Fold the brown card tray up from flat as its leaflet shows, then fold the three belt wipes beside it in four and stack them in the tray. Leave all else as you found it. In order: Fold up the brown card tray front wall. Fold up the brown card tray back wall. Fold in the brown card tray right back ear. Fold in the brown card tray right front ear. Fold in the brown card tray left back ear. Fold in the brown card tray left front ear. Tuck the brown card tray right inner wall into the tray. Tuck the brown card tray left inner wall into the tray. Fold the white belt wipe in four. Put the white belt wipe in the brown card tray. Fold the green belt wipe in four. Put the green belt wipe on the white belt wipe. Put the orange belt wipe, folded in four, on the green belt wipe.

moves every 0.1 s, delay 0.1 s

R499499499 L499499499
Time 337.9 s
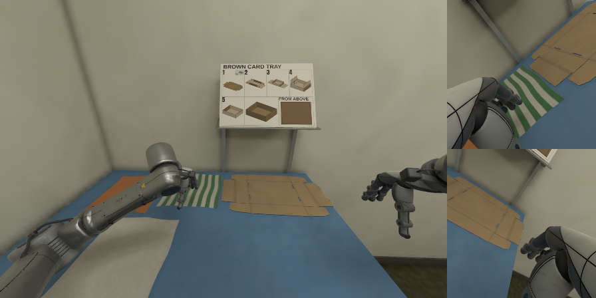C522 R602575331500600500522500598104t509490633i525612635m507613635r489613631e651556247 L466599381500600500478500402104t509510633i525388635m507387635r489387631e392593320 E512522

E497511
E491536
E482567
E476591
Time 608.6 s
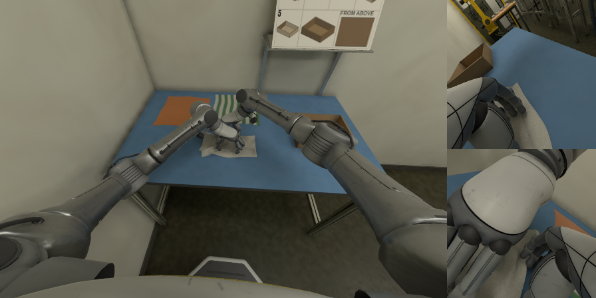C550 R506647397499600495400500509067t512510633i524596634m506591635r489589631e571582323 L506647374502600500400502509057t513485634i524416635m506408635r488412631e424610315 E505550

Rt502527497i500483500m500491499r500497500 Lt502472493i499515497m500512499r500504500
Rt501516498m500492500r500495500 Lt499493498i500508498m500511499r500507500
Rt499504500i500493500m500493501r500492500 Lt497507503i501501500m500508500r500510500
Rt498496501m500494500r500490500 Lt497511505i501498502m500504501r500510500
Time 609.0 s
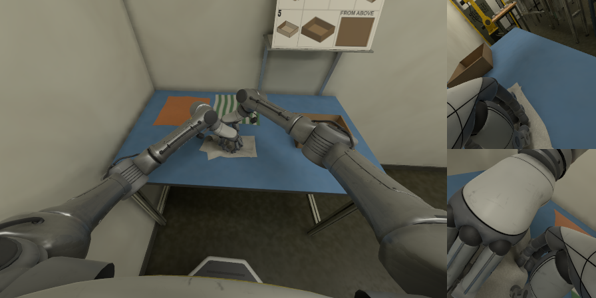C550 R506647396499600495400500509028t516535631i524579635m506581634r489583632e571582323 L506648374502600500400502509010t518454628i524434632m506422634r489417631e424611314 E505550

Rt498495502r500491500 Lt497510504i501497502r500510500
Rt499496501m500497500r500494500 Lt498507503r500507500
Rt499497501 Lm500502501r500505500
Rt499497501r500498500 Lt499504501
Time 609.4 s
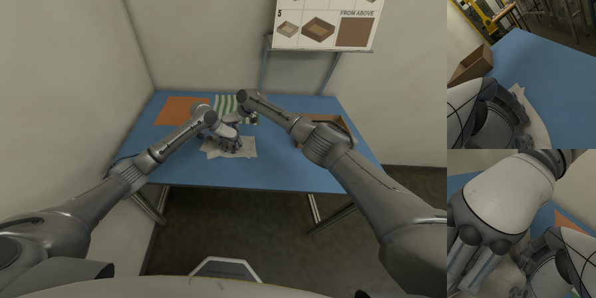C550 R506647396499600495400499509029t515531633i524577635m506576635r489573632e571582323 L506648374502600500400502509021t516464633i525431634m506424635r489429631e424611315 E505550

R501500499t499497501 Li500499501r500502500
Rr500498500
Lt499503501r500501500
Rt499496500
R501498499 L500499499r500501500
R501496499 L499497499
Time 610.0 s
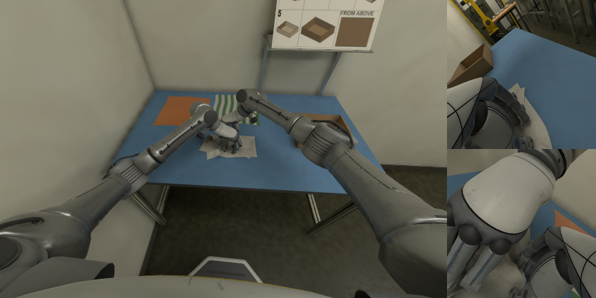C550 R506647397499600495400500509030t515530633i524576635m506575635r489570632e571582323 L506647374502600500400502509023t516466633i525429635m506424635r489432631e424611315 E505550

R500492498e500493503 L499493499m500501500
R500489498t499497501i501502501m500502501r500506500 L500490499r500501500
R500486498t499494501i501505501m500506501r500511500 L501487499t500503500i500498500m500502500r500495500
R500486497t498491500i500508500m500509500r500512500 L501485499t499506500i500495500m500499500r500491500
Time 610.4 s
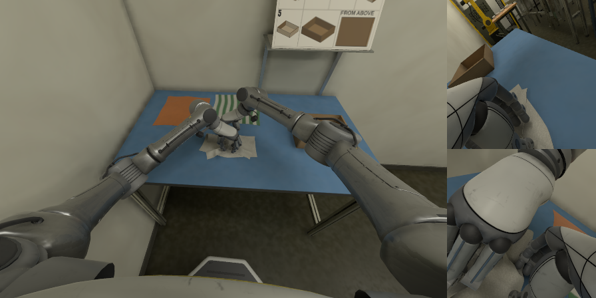C550 R507644396499600495400500509035t514525634i525577636m506576635r489574632e573579323 L506645374502600500400502509025t515469634i525429635m506426635r489433631e423609315 E505550

R500486498t498490500i500510500m500510500r500513500 L500485499t499509500i500492500m500495500r500489500
R500487499t499491500i500509500m500509500r500510500 L500488499t498510500i500490500m500491500r500489500
R500491499 L500492499t498510500i500489500m500489500r500489500
Lt498510500i500489500m500489500r500489500
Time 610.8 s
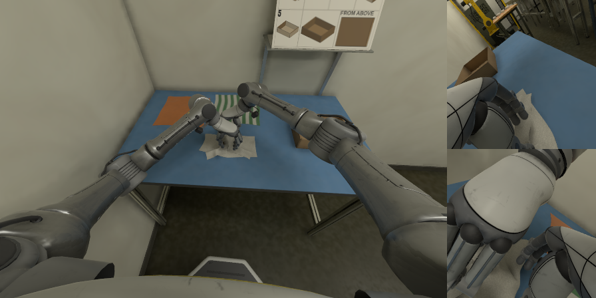C550 R507639396499600495400500509058t513514634i525588636m506588636r489589632e574578324 L506639374502600500400502509044t514479634i525419635m506419635r489419631e423608317 E505550

Li500493500
hold
hold
R501500498t500503500i500499500m500498500r500499500 L501501497t501496500i500501500m500502500r500501500
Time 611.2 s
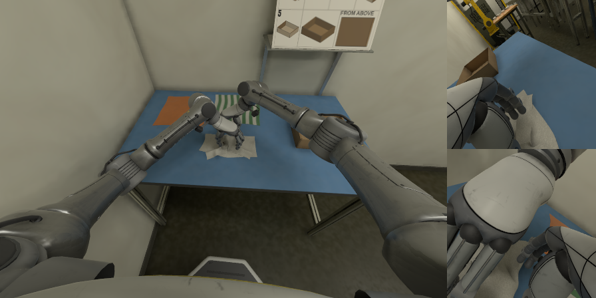C550 R507639396499600495400500509061t512513634i525589636m506590636r489590632e574578324 L506639374502600500400502509061t512487634i525411635m506410635r489410631e423608317 E505550

R501502499501499500500t501505500i500495500m500495500r500495500 L500503495500499499500t501493500i500505500m500505500r500505500
R502504500501498500500m500495500 L500506494500497499500i500508500m500508500r500509500
R502505500501498500500t500501500i500500499m500499500r500496500 L499507493500497500500t501496500i500505500m500505500r500505500
R502506500502498500500t500507499i500497499m500498499 L499508491500497500500t501497500i500505500m500505500r500505500
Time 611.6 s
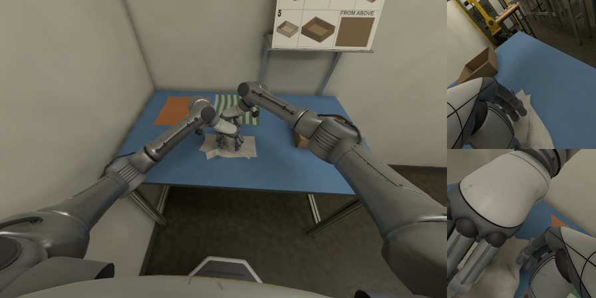C550 R507641397499600496400500507052t513517634i525585635m506585636r489585632e573578324 L506642372503600500400503506047t513481634i525417635m506417635r489417631e422610314 E505550

R502506500502498501500t500501500i500498500m500499500 L499508491500497499500t501497500i500504500m500504500r500504500
R502504500502498501500t500503500m500498500 L500506493t500493499i500505499m500503499
R502503500t500498500 L500504495500498500500t500501500i500501500m500501500r500501500
R501504499 L500504497t500498500i500502500m500501500
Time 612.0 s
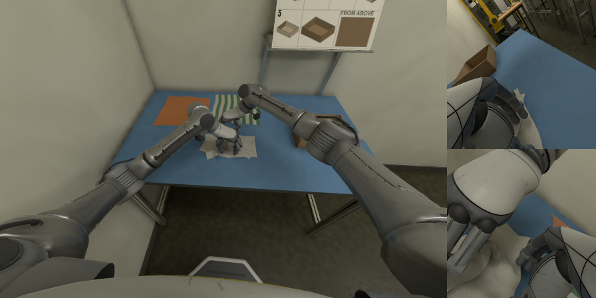C550 R508643398498600498400498504048t514520634i525584635m506584635r489585632e572579323 L506645369504600500400504502038t514476634i525422635m506421635r489421631e421613311 E505550

R500505498 L500506499t500501500i500499500
R500505498 L500506499
R500506498 L501505499t500501500i500499500
R501505498 L501503499e505503499
